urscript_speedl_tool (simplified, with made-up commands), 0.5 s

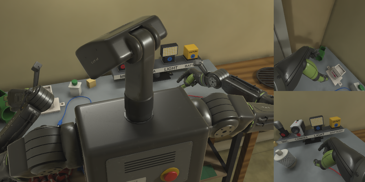R 182 852 1149, -70 70 13, 14 -3 99, 21, tips 15 22 124, 15 72 125, 6 43 74, -10 40 66, -21 39 59. L -402 733 922, -2 64 77, 100 1 2, 82, tips 15 2 124, 21 -95 126, 4 -95 126, -12 -96 122, -28 -96 106. Base. Camera 926, 0 61 79, 100 0 0

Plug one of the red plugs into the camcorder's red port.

right: speedl(in_tool([-0.074, 0.022, -0.004, 0.01, -0.22, 0.01]), a=5)
right: rq_move(198)
right: set_thumb([0.000, 0.000, 0.000])
right: set_index([0.000, 0.000, 0.000])
right: set_middle([0.000, 0.000, 0.000])
right: set_ring([0.000, 0.000, 0.000])
right: set_little([0.000, 0.000, 0.000])
left: speedl(in_tool([0.000, 0.001, 0.000, 0.00, 0.00, 0.00]), a=5)
left: rq_move(37)
left: set_thumb([0.000, 0.000, 0.000])
left: set_index([0.000, 0.000, 0.000])
left: set_middle([0.000, 0.000, 0.000])
left: set_ring([0.000, 0.000, 0.000])
left: set_little([0.000, 0.000, 0.000])
set_base([0.000, 0.000, 0.000])
